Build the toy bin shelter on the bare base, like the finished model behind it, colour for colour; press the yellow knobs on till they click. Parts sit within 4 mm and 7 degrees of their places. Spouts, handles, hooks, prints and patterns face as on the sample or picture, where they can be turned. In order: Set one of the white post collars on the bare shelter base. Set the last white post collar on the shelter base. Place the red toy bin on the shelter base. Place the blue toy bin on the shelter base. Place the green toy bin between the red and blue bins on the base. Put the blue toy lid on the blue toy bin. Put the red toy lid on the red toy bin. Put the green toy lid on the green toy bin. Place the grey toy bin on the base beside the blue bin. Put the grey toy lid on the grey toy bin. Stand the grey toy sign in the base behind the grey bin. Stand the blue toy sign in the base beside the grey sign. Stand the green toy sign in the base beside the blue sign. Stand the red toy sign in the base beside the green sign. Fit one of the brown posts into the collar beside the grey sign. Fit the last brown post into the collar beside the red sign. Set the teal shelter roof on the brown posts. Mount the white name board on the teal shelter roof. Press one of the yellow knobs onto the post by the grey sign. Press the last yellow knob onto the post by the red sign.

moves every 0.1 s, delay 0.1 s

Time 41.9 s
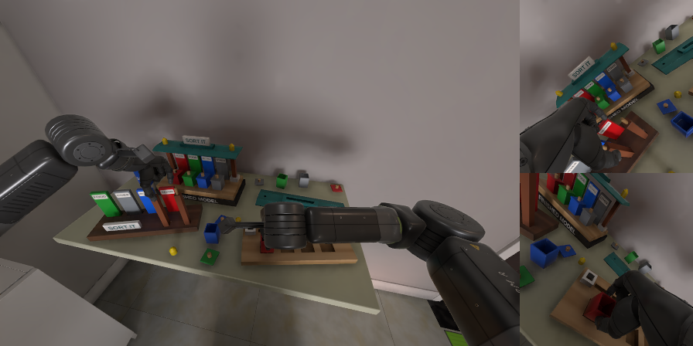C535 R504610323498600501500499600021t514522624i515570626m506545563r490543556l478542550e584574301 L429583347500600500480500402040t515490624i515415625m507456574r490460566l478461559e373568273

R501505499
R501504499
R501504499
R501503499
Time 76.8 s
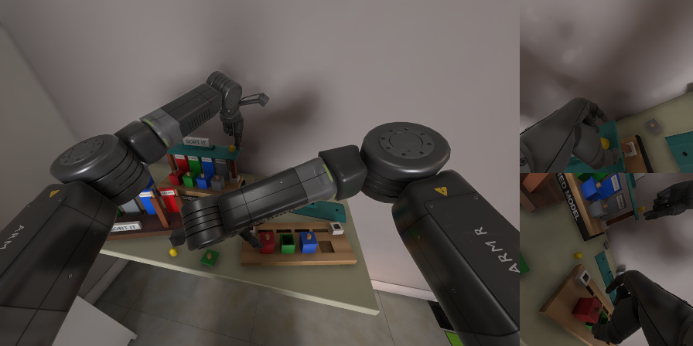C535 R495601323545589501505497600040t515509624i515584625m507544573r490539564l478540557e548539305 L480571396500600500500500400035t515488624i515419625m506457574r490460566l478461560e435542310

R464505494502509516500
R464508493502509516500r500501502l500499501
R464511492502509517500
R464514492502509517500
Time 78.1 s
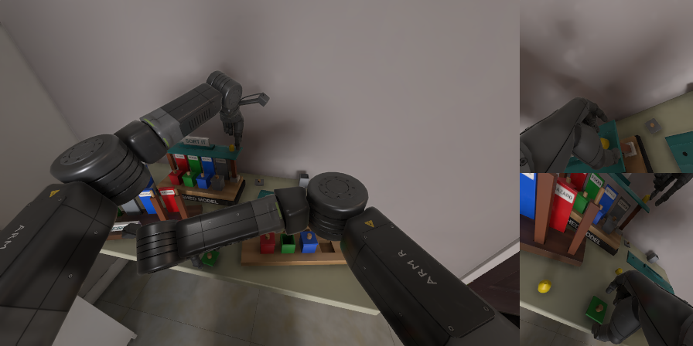C535 R462616318500600500531500595040t515509624i515584625m507544574r490540566l479539560e532558305 L481571396500600500500500400035t515488624i515419625m506457574r490460566l478461560e435542310

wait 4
R502506499t500505500i501495500
R501513499e501514500
R501517498t500505500i500495500e502520500
R501514498t500504500i500495500e500518499
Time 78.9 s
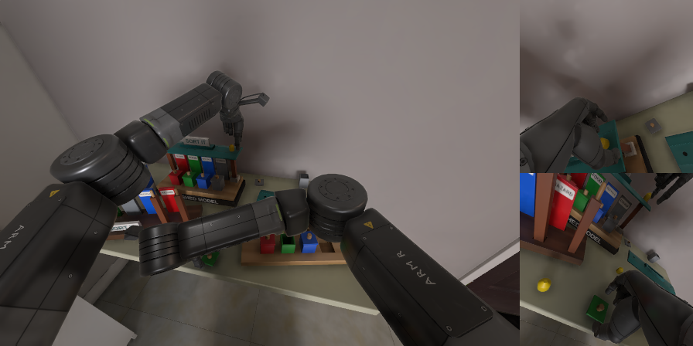C535 R463619318500600500531500595033t515513624i515580625m507544574r490540566l479539560e532563305 L481571396500600500500500400035t515488624i515419625m506457574r490460566l478461560e435542310

R501507499t500503500i500495500e501510499
R501502499t500503500i500495500
Rt500504500i500495500
Ri500496500
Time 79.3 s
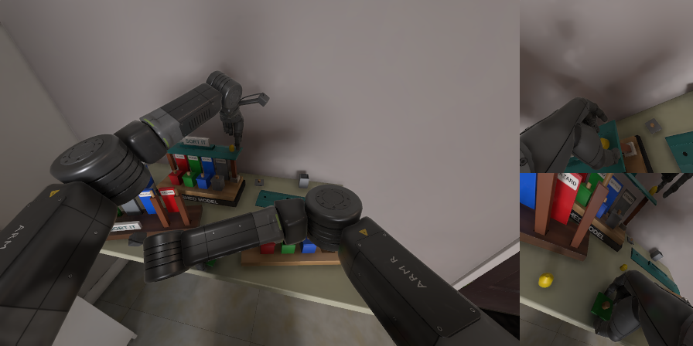C535 R463623318500600500531500595027t515517624i515574625m507544574r490540566l479539560e532566305 L481571396500600500500500400035t515488624i515419625m506457574r490460566l478461560e435542310

Rt500504500i500496500
R502497499500499500500t500501500i500498500
R508489500t500505500i500494499m500500499r500500498l500500499
R516478501500498500500t500510499i501490498m500500497r500500497l500500497
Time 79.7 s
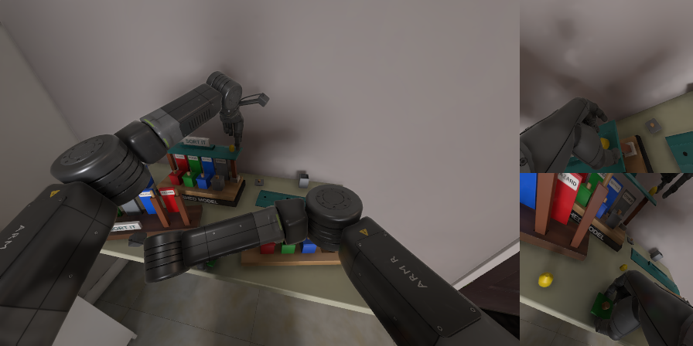C535 R464621318500600500530500595024t515519624i515572625m507544574r490540566l479539559e534565305 L481571396500600500500500400035t515488624i515419625m506457574r490460566l478461560e435542310

R529472503500495500500t500511498i501489498r500500497e532482508
R540472503500493500500t501513498i502488498m500500497r500500497l501500497e543473508
R547472504500493500500m500500497r500500497e552469506
R548473504500492500500t501512498m500500497r500500497l501501498e556473502
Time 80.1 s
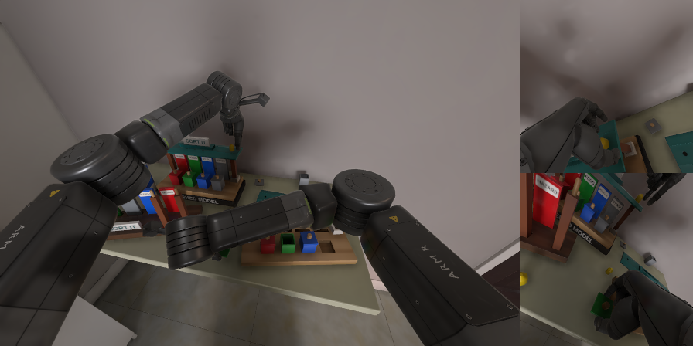C535 R478610319500600500523500597022t515520624i516571626m507544570r490540562l479540556e550555307 L481571396500600500500500400035t515488624i515419625m506457574r490460566l478461560e435542310

R548474504500492500500i501488497m500500497r500500497l500500498e556479497
R548474504500492500500
R549478504499492500500m500500497r500501497l500500498
R551484505499492499500
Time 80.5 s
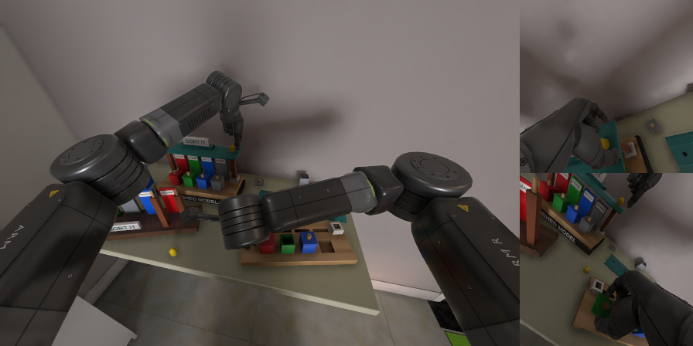C535 R497601321499600500512500599022t515520624i515571625m507544566r490540559l479540553e573548305 L480571396500600500500500400035t515488624i515419625m506457574r490460566l478461560e435542310

R552496505500492499500m500500497r500501498l500501498
R548507504500492500500e556507477
R537516503500494500500m500501498r500501499l500501499e543511480
R524517502500496500500e529510485
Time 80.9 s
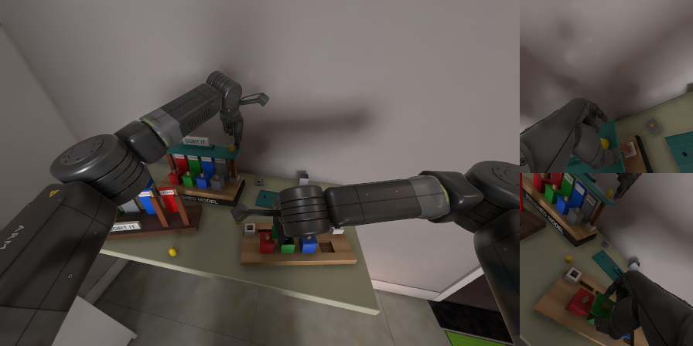C535 R514601322500600500502500600023t515520624i515571625m507544564r490541557l478541551e591549298 L480571396500600500500500400035t515488624i515419625m506457574r490460566l478461560e434542310

R511512500
Rr499501499
hold
hold
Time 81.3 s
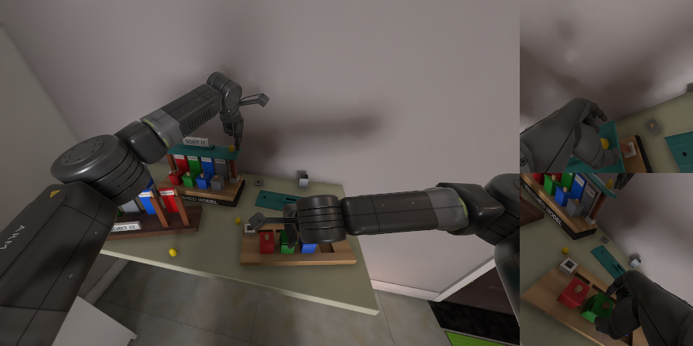C535 R519606323500600500499500600023t515520624i515571625m507545563r490542556l478541551e598552294 L480571397500600500500500400035t515488624i515419625m506457574r490460566l478461560e434542310

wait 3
R499499499
R498499500
hold
R499499499
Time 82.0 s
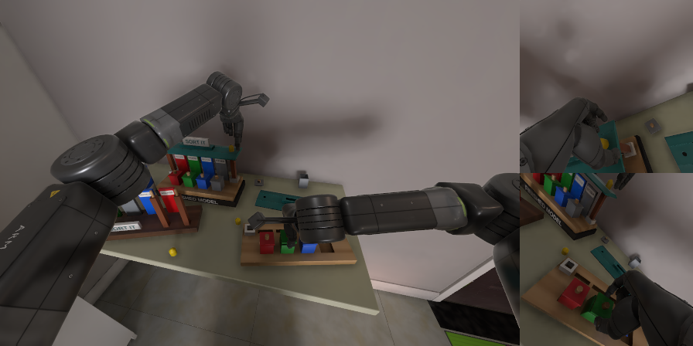C535 R518606323500600500500500600023t515520624i515571625m507545563r490543556l478541551e598552294 L480571397500600500500500400035t515488624i515419625m506457574r490460566l478461560e435542310

hold
hold
R500499499500501500500
R500501500499502501500
R500502500498502501500
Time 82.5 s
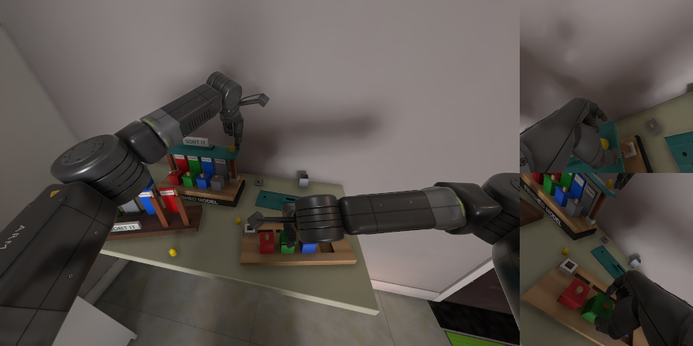C535 R518606323500600500500500600023t515520624i515571625m507545563r490543556l478541551e598552294 L480571397500600500500500400035t515488624i515419625m506457574r490460566l478461560e435542310

R500503500
R500503499
R500504499
R500503499
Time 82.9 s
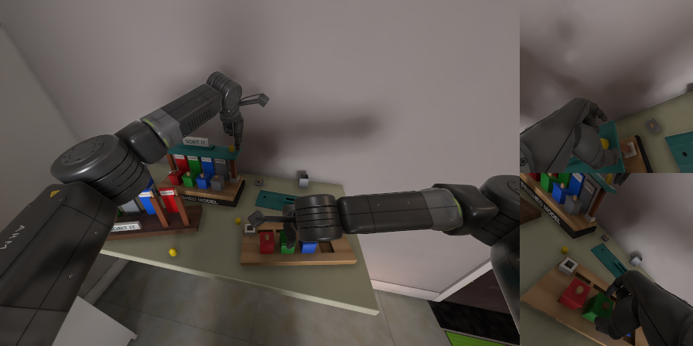C535 R518608323499600498502502600023t515520624i515571625m507545563r490543556l478541551e598554295 L480571397500600500500500400035t515488624i515419625m506457574r490460566l478461560e435542310

R500503499
R499502499
R499501499
hold
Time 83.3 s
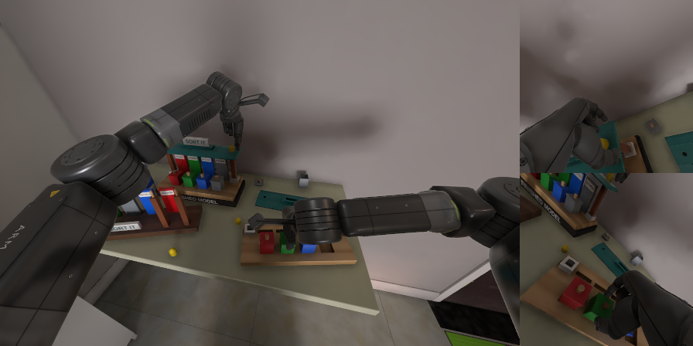C535 R518609323499600498502502600023t515520624i515571625m507545563r490543556l478541551e598554295 L480571397500600500500500400035t515488624i515419625m506457574r490460566l478461560e434542310

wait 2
R500499499t502509499i501491499
Rt500503500i500497500
Rt500499500i500501500
hold
Rt500498500i500502500
R500497499t500498500i500502500
R500486499t500495500i500506500m500499502r500499501l500499501
R500475501501499500500t500492500i500509500m500499506r501497503l501498503
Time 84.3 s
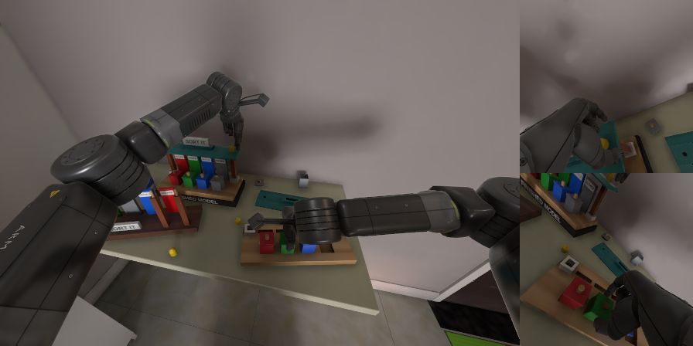C535 R518609323499600498502502600028t515517625i515574625m507545563r490542556l478541551e598554294 L480571397500600500500500400035t515488624i515419625m506457574r490460566l478461560e435542310

R503474510502494498500t500494500m500498507r500498506l501498505
R507481521503489496500m500499507
R510488528505485495500m500500505r500500503
R511493529506483495500i500501500m500501504r500500502l500500502e513495490
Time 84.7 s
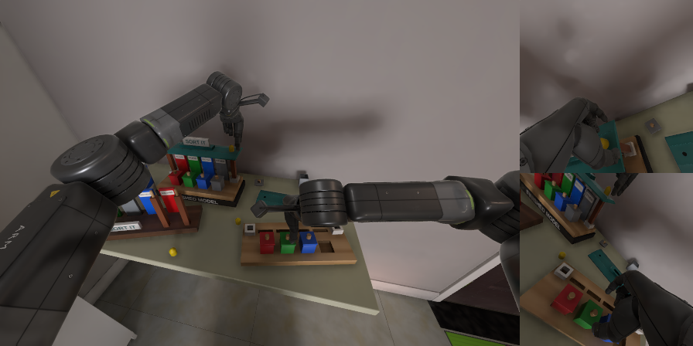C535 R521600329502600501492499600037t515510625i515583625m507543571r490540562l479539556e601550292 L480571397500600500500500400035t515488624i515419625m506457574r490460566l478461560e435542310

R511495531506482495500r500500502e511497491
R511496532505482494500r500500502l500500502
R511497531505482494500r500500502
R512499531506482494500r500500502l501500502
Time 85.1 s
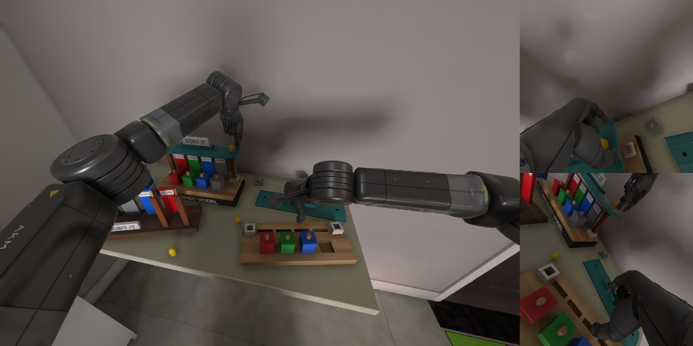C535 R525598341508599509470494595039t515510625i515583625m507544574r490540564l478539558e604549289 L480571396500600500500500400035t515488624i515419625m506457574r490460566l478461560e434542310

R512499531506482495500
R512499532506482495500
R511499531506482494500
R512500531506482494500e500500500
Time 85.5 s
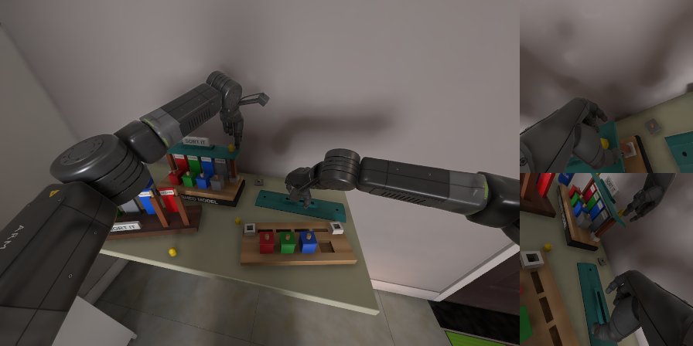C535 R531598356513597520444491582039t515510625i515583625m507544574r490540566l479539560e607551287 L480571396500600500500500400035t515488624i515419625m506457574r490460566l478461560e434542310

R512501532506482494500
R512502532506482494500
R511503531506482494500
R512504532506481494500
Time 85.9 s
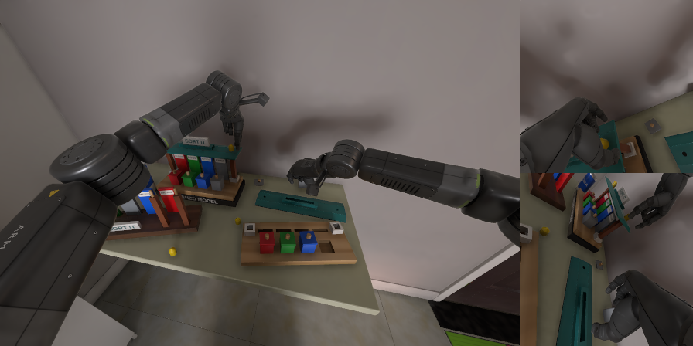C535 R536599369515594530425491565039t515510625i515583625m507544574r490540566l479539560e606552288 L480571396500600500500500400035t515488624i515419625m506457574r490460566l478461560e434542310

R511504531506481495500
R512504531506482495500
R512505531507482494500
R512506532507482493500
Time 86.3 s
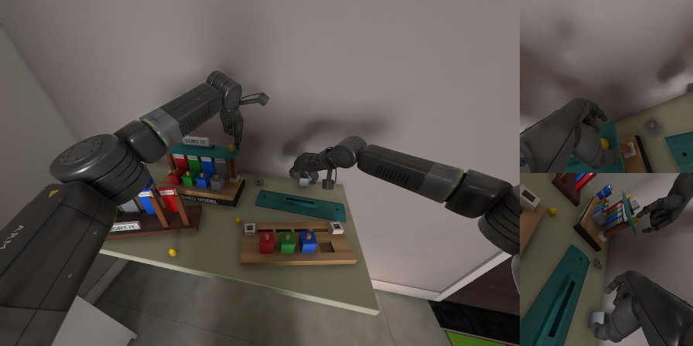C535 R541601383512591541410493543039t515510625i515583625m507544574r490540566l479539560e601557292 L480571396500600500500500400035t515488624i515419625m506457574r490460566l478461560e434542310

R512508531506482493500
R511509530505483494500
R509511524505486495500
R507513518504489496500
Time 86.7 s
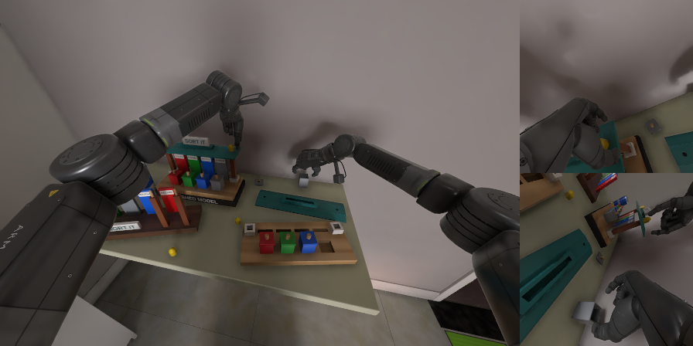C535 R545604394509587548403497523039t515510625i515583625m507544574r490540566l479539560e594562296 L480571396500600500500500400035t515488624i515419625m506457574r490460566l478461560e434542310

R504509509503494498500
hold
hold
hold
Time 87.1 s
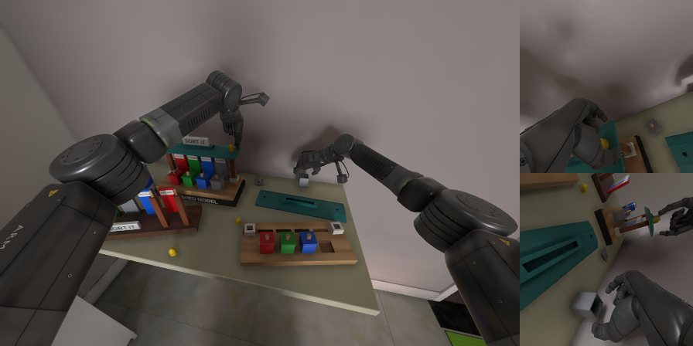C535 R547608399507585553401499513039t515510625i515583625m507544574r490540566l479539560e588565299 L480571396500600500500500400035t515488624i515419625m506457574r490460566l478461560e434542310

hold
R499499499500499499500
R499501499
R499507498
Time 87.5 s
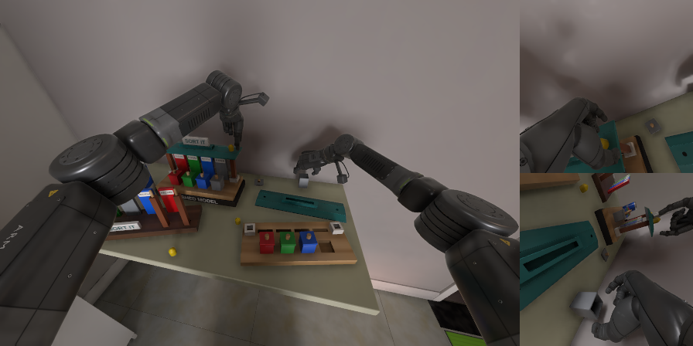C535 R547608399507585553401500513039t515510625i515583625m507544574r490540566l479539560e588565299 L480571396500600500500500400035t515488624i515419625m506457574r490460566l478461560e434542310

R500513498
R500515498e497506501
R500513499e497504501
hold
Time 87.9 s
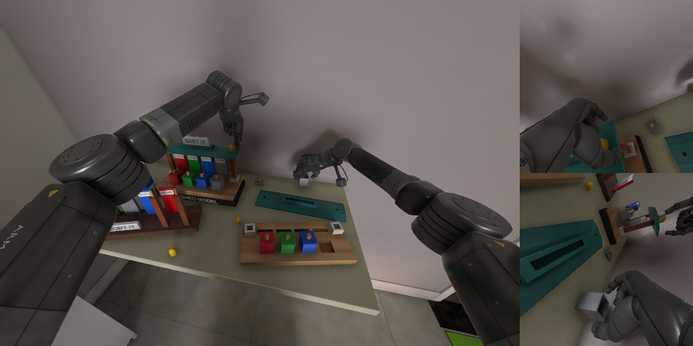C535 R547613399507585553401500512039t515510625i515583625m507544574r490540566l479539560e588567299 L480571396500600500500500400035t515488624i515419625m506457574r490460566l478461560e434542310

R499502498
hold
hold
hold
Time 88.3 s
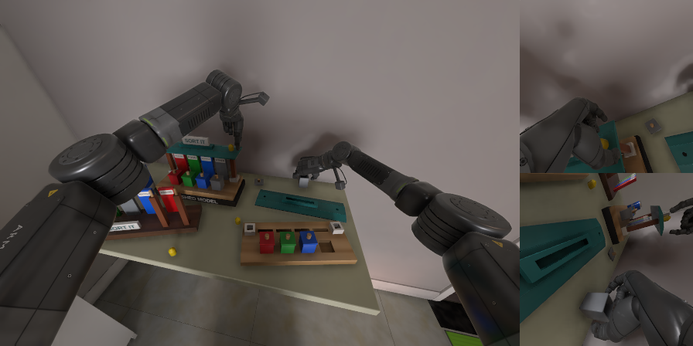C535 R547615399507585553401500512039t515510625i515583625m507544574r490540566l479539560e588567299 L480570396500600500500500400035t515488624i515419625m506457574r490460566l478461560e434542310

R500499499t500505500i500495500
R500500499t500510500i500489500
Rt500511500i500488500
R499499499t500510500i500488500
Rt500509500i500494500
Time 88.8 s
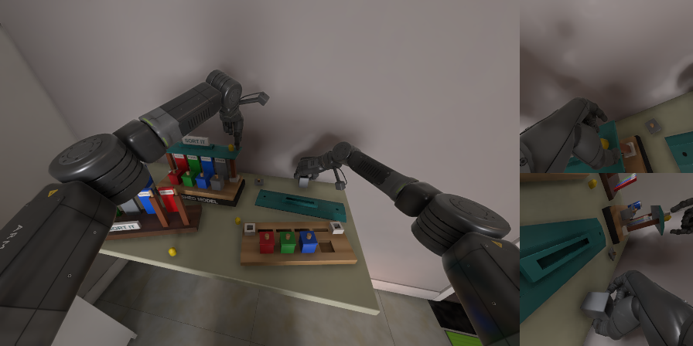C535 R547615399507585553401500512023t515520625i515572626m507544574r490540566l479539560e588568299 L480570396500600500500500400035t515488624i515419625m506457574r490460566l478461560e434542310

Rt500500499i500498499
Rt500504498i501494498m500500499r500500499l500500499
R499497498t501508498i502489498m500500497r500500497l500500497
R499488494500503500500t501511498i501489498l501500497
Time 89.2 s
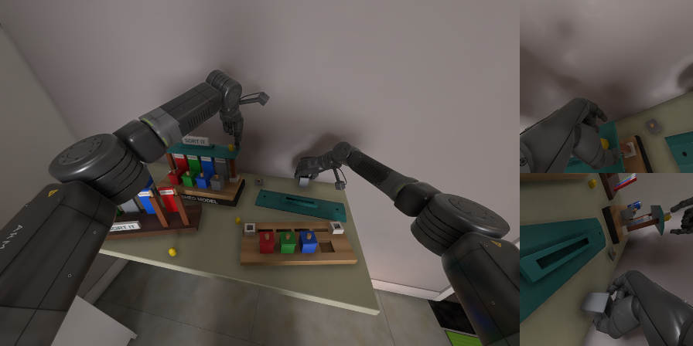C535 R547615399507585553401500512022t515520624i515570625m507544573r490540565l479539559e588568299 L480570396500600500500500400035t515488624i515419625m506457574r490460566l478461560e434542310

R499479488500506500500t501512498i501489498m500500497r500500497
R500479478500511500500i501489497m500500497r500500497l501501497
R499485470500515500500m500500497
R499491466500517500500m500500497r500500497l500500498
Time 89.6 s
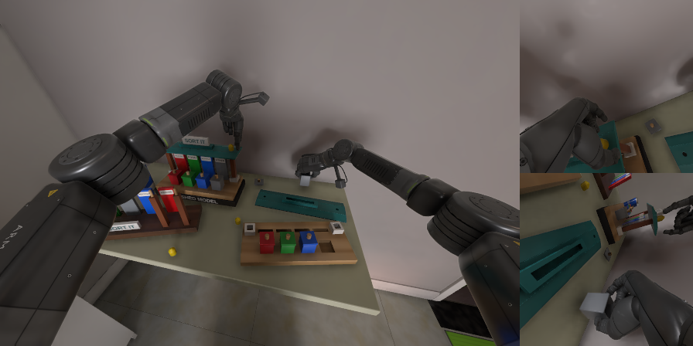C535 R548609393513585551403501523021t515521624i515569625m507544569r490540561l479540555e598562294 L480570396500600500500500400035t515488624i515419625m506457574r490460566l478461560e434542310

R497493466500517501500m500500497r500501497l500500498
R497494466499518501500
R497493465499519500500i501489498m500500497r500501498l500501498e514482488
R498493465500520500500e511487490
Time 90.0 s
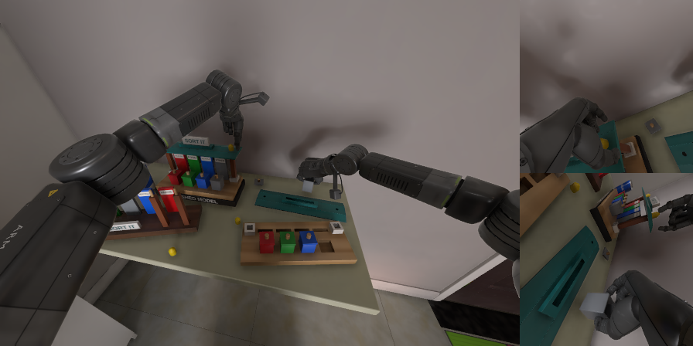C535 R547606380524585547411500546021t515521624i515569625m507544566r490541558l479540553e607554287 L480570396500600500500500400035t515488624i515419625m506457574r490460566l478461560e434542310

R498493465500520500500e508492492
R498494465500520501500m500501498r499501499l500501499
R498494465500520500500
R499496464500520500500
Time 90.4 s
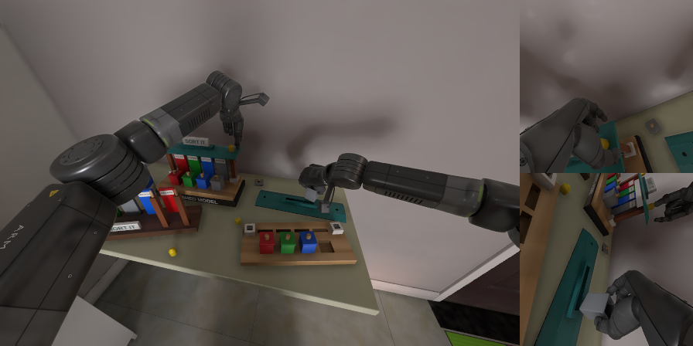C535 R547605366536585539427500568021t515521624i515569625m507545563r490542557l478541551e610553285 L480571396500600500500500400035t515488624i515419625m506457574r490460566l478461560e434542310

R499495464500520500500r500501499
R499496465500519500500
R498497465499519500500e493495506
R498498465499520500500e489494509
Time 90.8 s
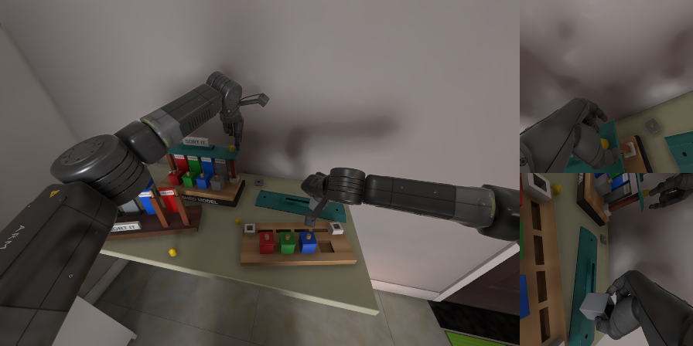C535 R547603354544585530445499583021t515521624i515569625m507545562r490542556l478541551e610553284 L480571396500600500500500400035t515488624i515419625m506457574r490460566l478461560e434542310

R498499465499520500500
R499501465499520499500
R499503465499519499500
R499505464499520499500
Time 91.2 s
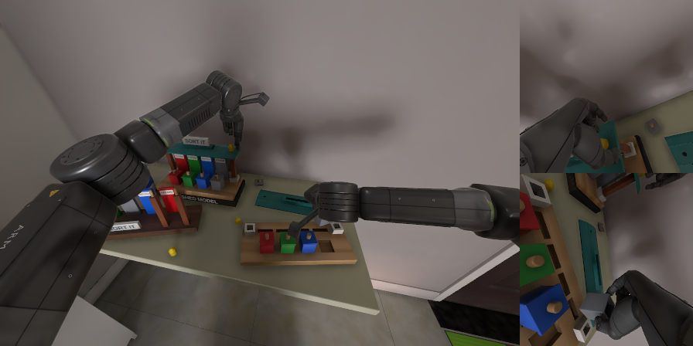C535 R547603339550585517469499595021t515521624i515569625m507545562r490542556l478541551e607551287 L480571396500600500500500400035t515488624i515419625m506457574r490460566l478461560e434542310

R499507465499519500500e484498512
R499509471499516500500e483492511
R499511479499512499500e484490510
R499508488e490495506
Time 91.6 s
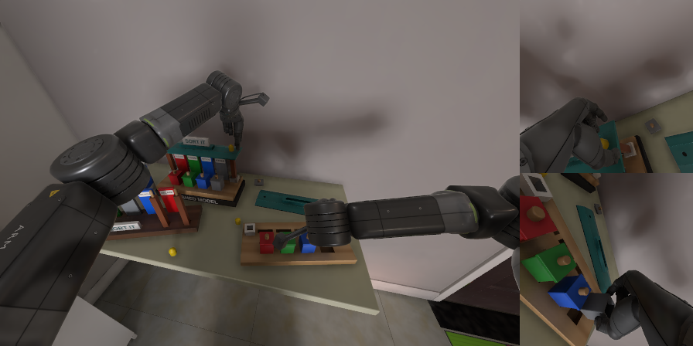C535 R547606326552585504494499600021t515521624i515569625m507545562r490542556l478541551e601550292 L480571396500600500500500400035t515488624i515419625m506457574r490460566l478461560e434542310

Re496498502
R500499499
hold
hold
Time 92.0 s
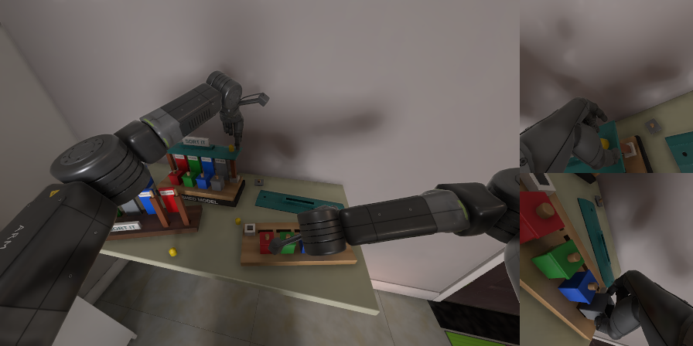C535 R547608323553585500499500600021t515521624i515569625m507545562r490542556l478541551e599549293 L480571396500600500500500400035t515488624i515419625m506457574r490460566l478461560e435542310

R499500500501501500500
R499502500502501498500e493496504
R499504500e491494504
R499504500501500498500e493493503
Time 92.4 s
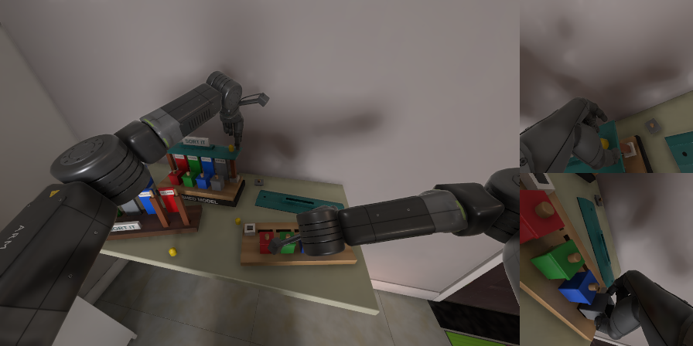C535 R547609323555584501500499600021t515521624i515569625m507545562r490542556l478541551e597547294 L480570396500600500500500400035t515488624i515419625m506457574r490460566l478461560e434542310

R499503500e497493501
R499505499e495494502
R499505499e495494502
R500505499e498495501
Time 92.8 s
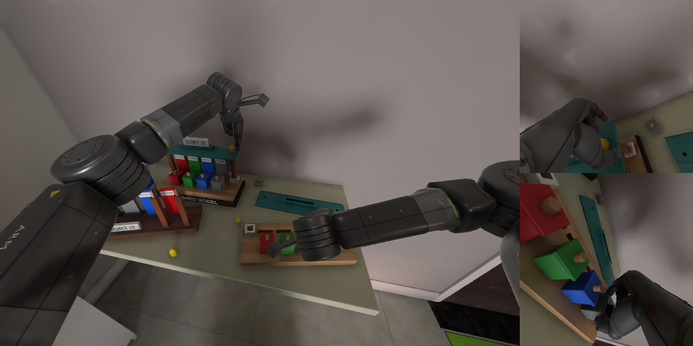C535 R547611324555583501500498600021t515521624i515569625m507545562r490542556l478541551e595545295 L480571396500600500500500400035t515488624i515419625m506457574r490460566l478461560e434542310

R500503499e499495500
R500504498
R499504499
hold
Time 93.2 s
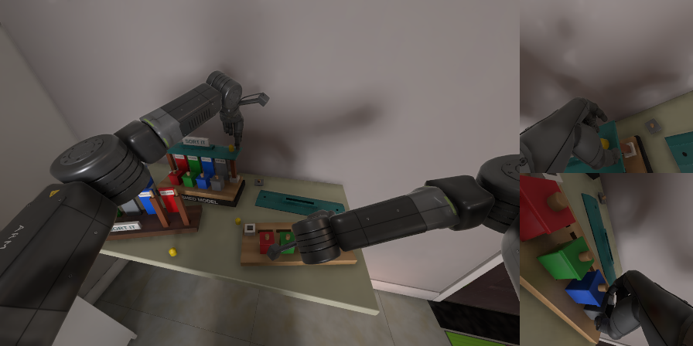C535 R547614324555583502500498600021t515521624i515569625m507545562r490542556l478541551e594545296 L480571396500600500500500400035t515488624i515419625m506457574r490460566l478461560e434542310

hold
hold
Rt501509499i501491498 L512503504500501500500
R500499499t500503500i500497500 L524508509500502500500
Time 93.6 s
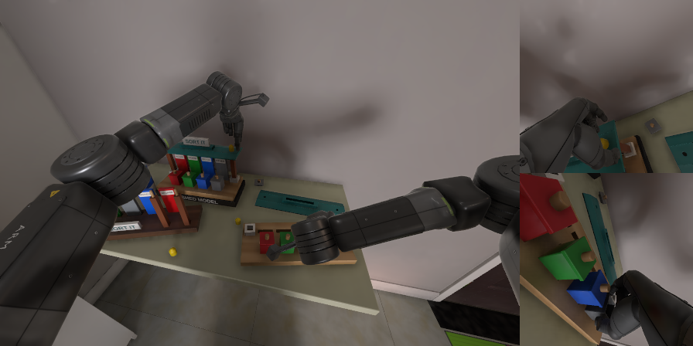C535 R547614324555583501500498600021t514521624i515569625m507545562r490542556l478541551e594545296 L481571397500600500500500400035t515488624i515419625m506457574r490460566l478461560e435542310

Rt500499500i500501500 L534516513500503500500
R501499499t500499500i500501500 L536522515
Rt500498500i500502500 L529533511501502500500
R500498498t500498500i500502500 L518544506
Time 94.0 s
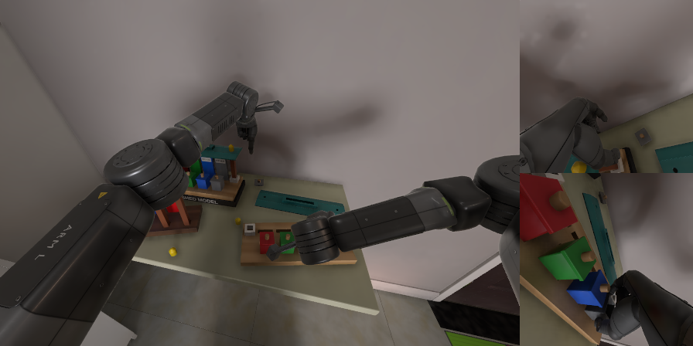C535 R547614324555583501500498600024t514519624i514571626m507545562r490542556l478541551e594545296 L495581402500600499496499400035t515488624i515419625m506457574r490460566l478461560e456546310

R499488499t500495500i500507500m500499502r500499501l500499501 L507552503
R499476500t501491500i501511500m500499506r500497503l501498503 L505554502
R513469503501502504500t501494500m500498507r500498506l501498505 L504553501
R532470506501505508500m499499507 L504550499
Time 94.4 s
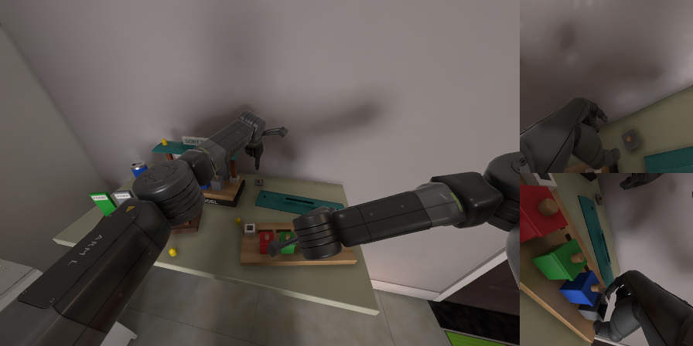C535 R547608324555584502500498600035t515512624i515580626m507544567r490540558l478540553e595543294 L498600404500600500496500400035t515488624i515419625m506457574r490460566l478461560e458554310

R547474510502506511500m499500506r500500503e553494455 L502540499
R554478511502507512500r500500502l500500502e552498448 L501530498
R556482512502507512500r500500502 L500517498
R556484513502508513500r500500502l500500502
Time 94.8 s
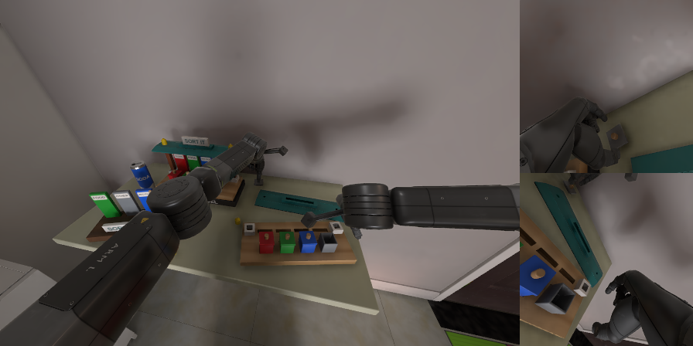C535 R568598328540592499511496599037t515511624i515583626m506543574r490540563l478539557e618541272 L499616404500600500496500400035t515488624i515419625m506457574r490460566l478461560e460564310

R556486513502508513500r500500502
R557488513502508513500r500500502l500500502
R558491513502508513500
R557493513502508513500
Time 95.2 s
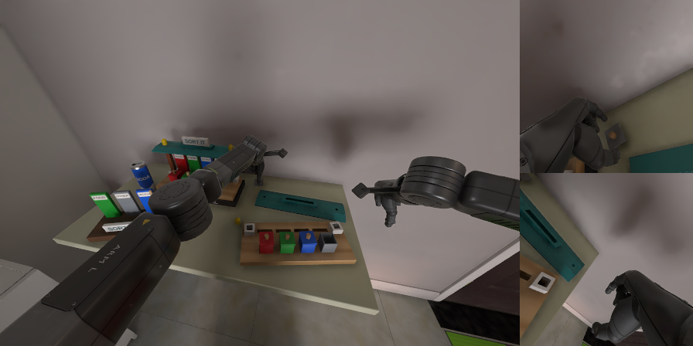C535 R591594334522598498522497597037t515511624i515583626m506543574r490540566l478539559e629547253 L499616404500600500496500400035t515488624i515419625m506457574r490460566l478461560e460564310

R558495513502508513500l501500500
R557498513502507513500
R548504511502506511500
R536509507502505507500
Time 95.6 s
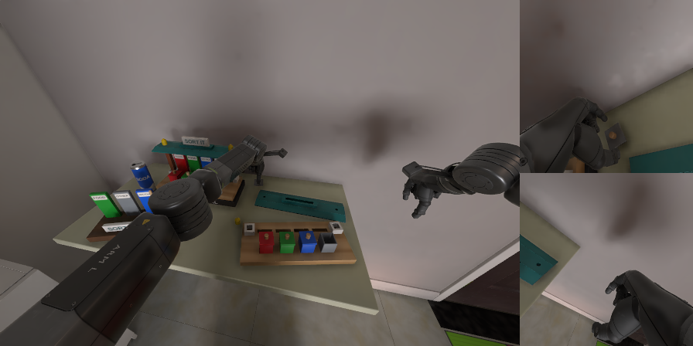C535 R613594339503600499532500595037t515511624i515583626m506543574r490540566l479539559e633552243 L498616404500600500496500400035t515488624i515419625m506457574r490460566l478461560e460564310

R519508503501503504500
R507503501
hold
hold
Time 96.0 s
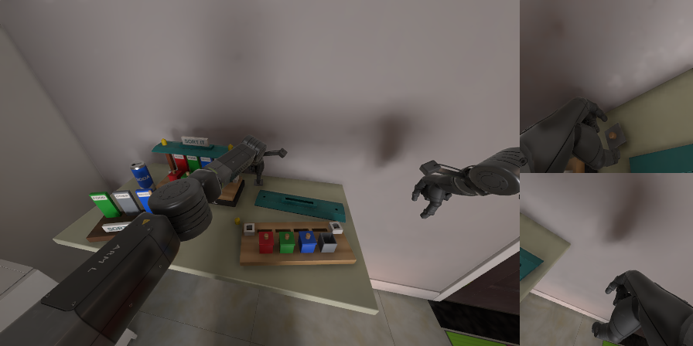C535 R618596340499600500535501594037t515511624i515583626m506543574r490540566l479539559e633553241 L498616404500600500496500400035t515488624i515419625m506457574r490460566l478461560e460564310

hold
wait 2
R498498499 L498498497
hold
hold
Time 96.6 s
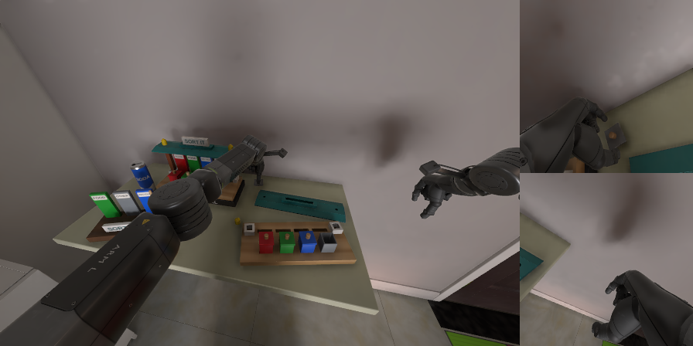C535 R618596340500600500535500594037t515511624i515583626m506543574r490540566l479539559e633553241 L498616404500600500496500400035t515488624i515419625m506457574r490460566l478461560e459565310

hold
hold
L499506499500501500500t500498500i500502500
L498514499t500495500i500505500
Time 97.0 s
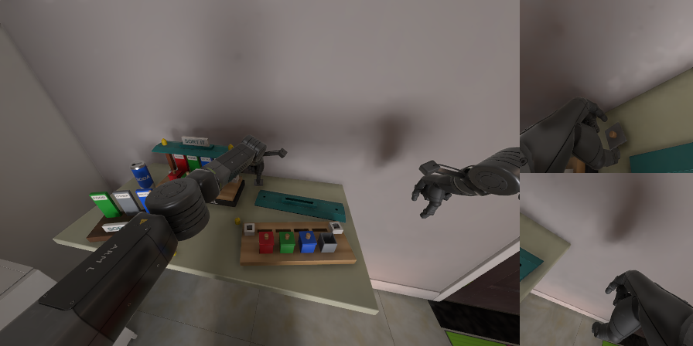C535 R618596340500600500535500594037t515511624i515583626m506543574r490540566l479539559e633553241 L498616404500600500496500400035t515488624i515419625m506457574r490460566l478461560e458565310

L498517498i500505500
L499513498t500496500i500505500
L499507499t500496500i500505500
Li500505500
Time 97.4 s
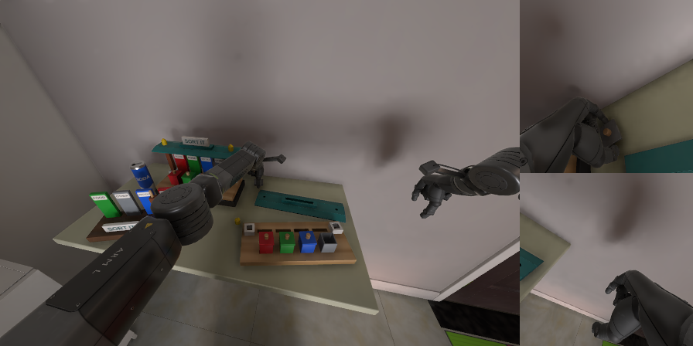C535 R618596340500600500535500594037t515511624i515583626m506543574r490540566l479539559e633553241 L498622404500600500495500400026t515482624i515425625m506457574r490460566l478461560e461568309

Lt500496500i500505500
L500499496t500496500i500506500
L504491490t500499500i500503500e478496504
L509481481t500495499i501506499m500500499r500500499l501500499
